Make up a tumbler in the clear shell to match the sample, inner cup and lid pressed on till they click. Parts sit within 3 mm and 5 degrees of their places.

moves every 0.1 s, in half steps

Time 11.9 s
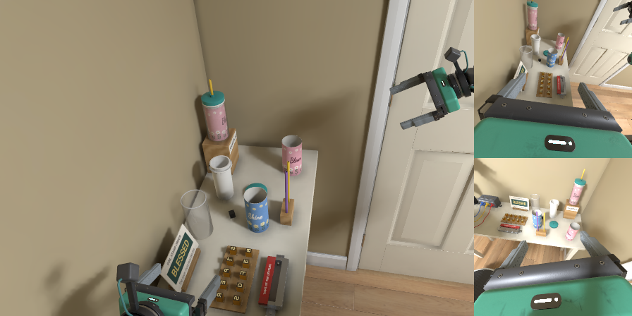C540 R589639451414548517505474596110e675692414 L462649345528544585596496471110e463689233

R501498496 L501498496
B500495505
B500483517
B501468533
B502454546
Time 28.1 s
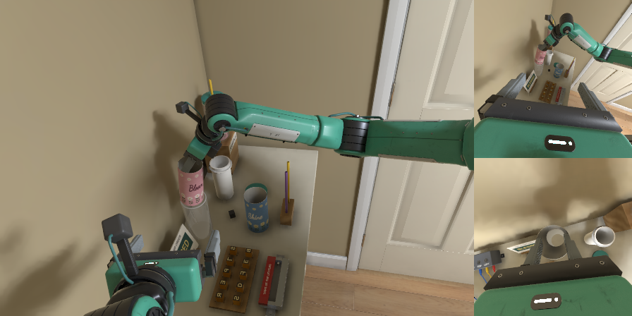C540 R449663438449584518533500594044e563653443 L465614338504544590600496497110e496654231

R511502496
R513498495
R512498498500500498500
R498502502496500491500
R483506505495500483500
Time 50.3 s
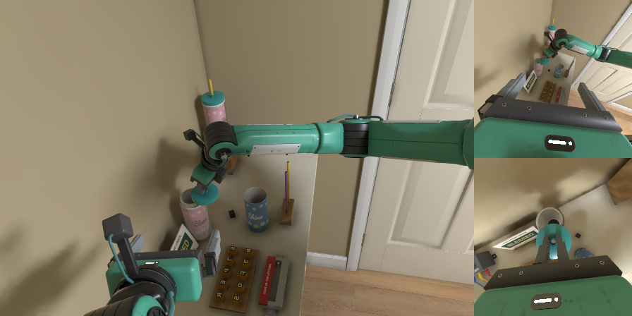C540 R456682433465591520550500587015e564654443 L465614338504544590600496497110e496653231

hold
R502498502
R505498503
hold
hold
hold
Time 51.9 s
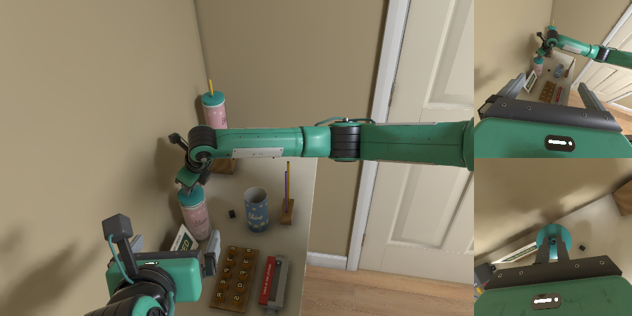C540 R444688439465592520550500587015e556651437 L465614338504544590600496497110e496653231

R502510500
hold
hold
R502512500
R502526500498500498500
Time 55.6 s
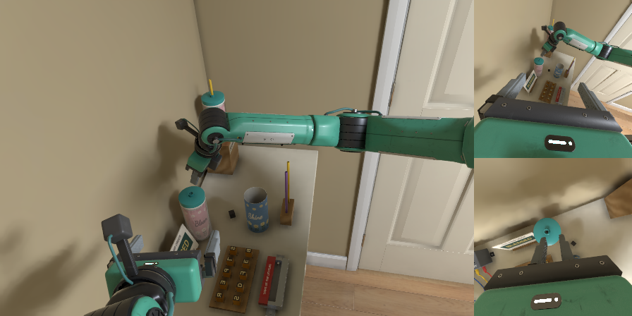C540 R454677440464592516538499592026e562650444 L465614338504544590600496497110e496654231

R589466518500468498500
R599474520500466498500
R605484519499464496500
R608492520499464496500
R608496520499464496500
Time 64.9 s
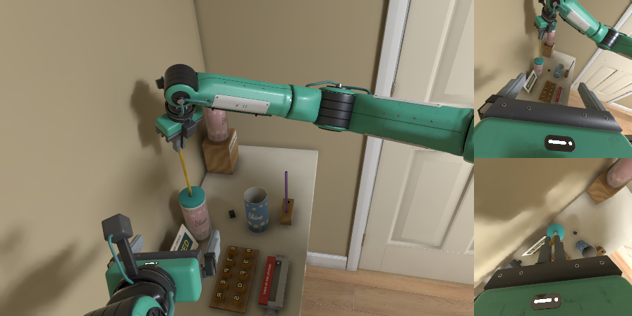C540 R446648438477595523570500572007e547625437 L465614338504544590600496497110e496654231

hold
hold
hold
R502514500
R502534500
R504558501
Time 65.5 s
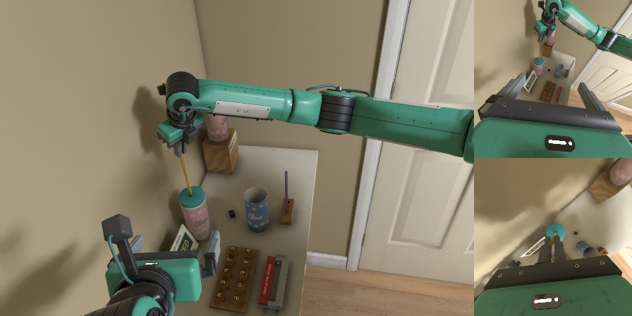C540 R445653438477594523570500572007e548627437 L465614338504544590600496497110e496654231

R504572501
R504586501
R502588500
R502584500
R504574499
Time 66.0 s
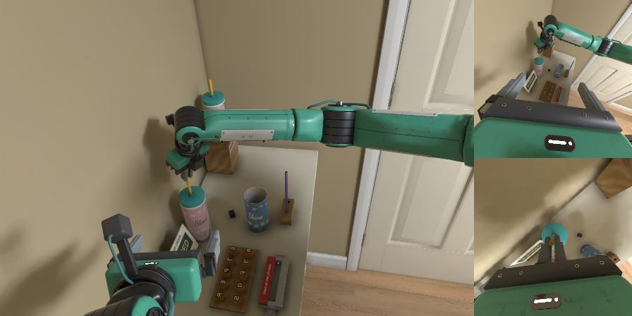C540 R446676439477595523570500572007e550638437 L465614338504544590600496497110e496654231

R504556499
R502538500
R502528500
R502520500
R504512499
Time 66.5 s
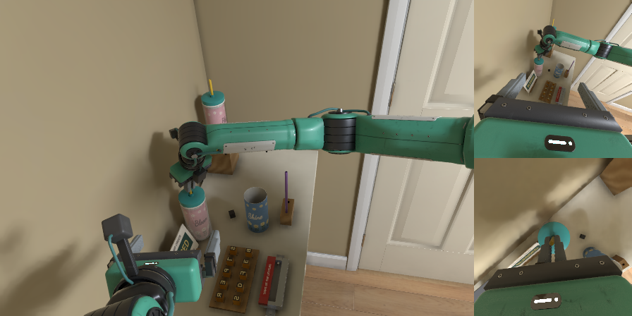C540 R445685439476594523570500572007e552643437 L465614338504544590600496497110e496654231

hold
hold
hold
R502504502500502498533
hold
R504502501500500500500
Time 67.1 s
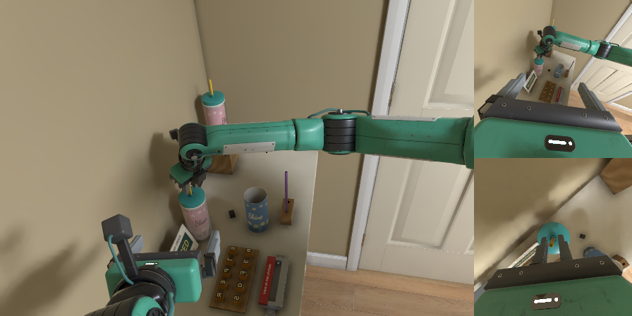C540 R446686439477595523570500571033e551643436 L465614338504544590600496497110e496654231

hold
R504496499
hold
R502488498
R502472500e490494492
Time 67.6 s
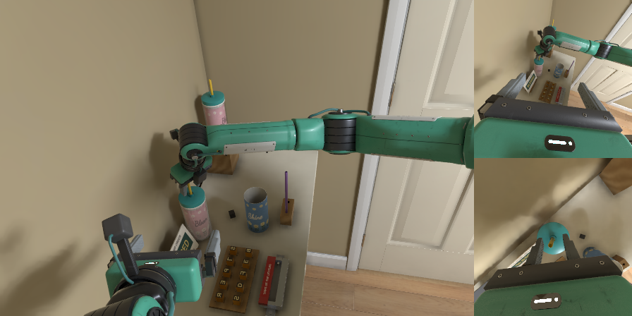C540 R446685439477594523570500572040e552643437 L465614338504544590600496497110e496654231

R502452500
R504436499
R508430499
R515436495
R527448491500500500540
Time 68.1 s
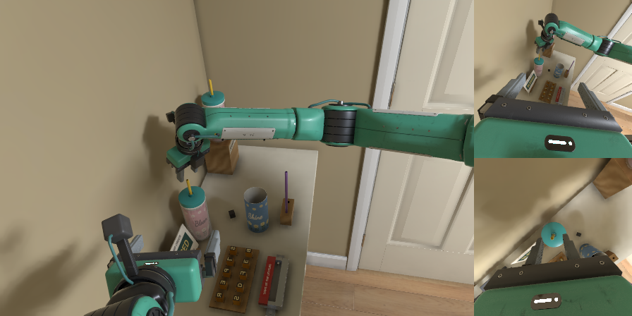C540 R447670438477594523570500572040e551638438 L465614338504544590600496497110e496654231

R538458487
R556466481
R574470474
R584476472
R586484472
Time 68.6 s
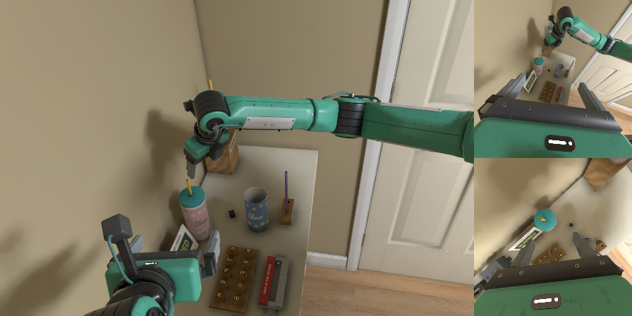C540 R462661433476594523570500572080e561639447 L465614338504544590600496497110e496654231

R571494475
R549498481e526498521
R530500488e515488515
Re505490507
R506500497
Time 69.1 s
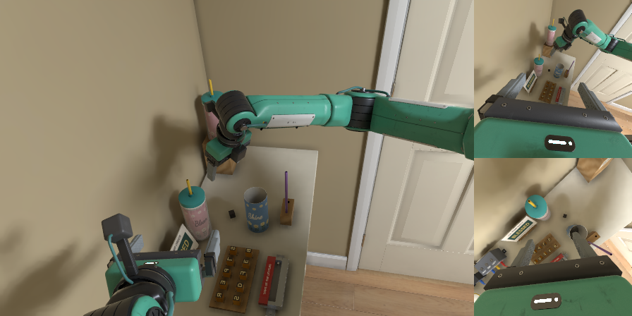C540 R474661429476594523570500571080e568639453 L465614338504544590600496497110e496653231

hold
hold
hold
hold
hold
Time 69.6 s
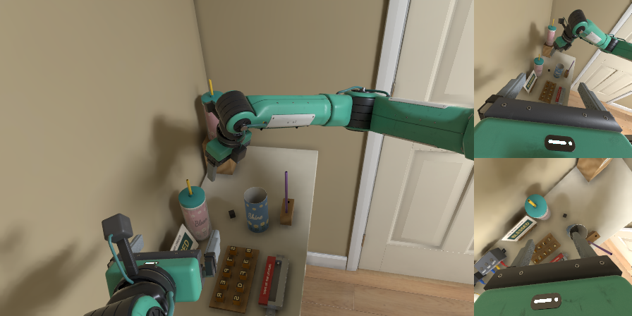C540 R474661429477594523570500571080e568639453 L465614338504544590600496497110e496654231

hold
hold
hold
hold
hold
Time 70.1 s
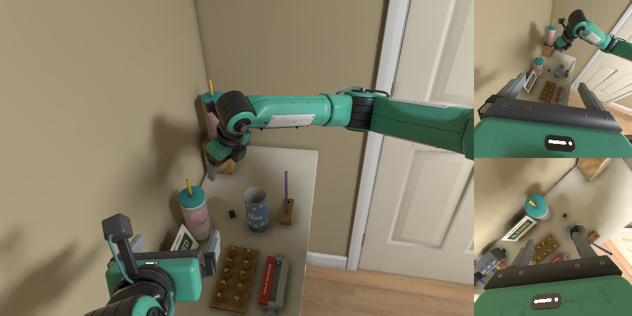C540 R474661429477594523570500571080e568639453 L465614338504544590600496497110e496654231

done
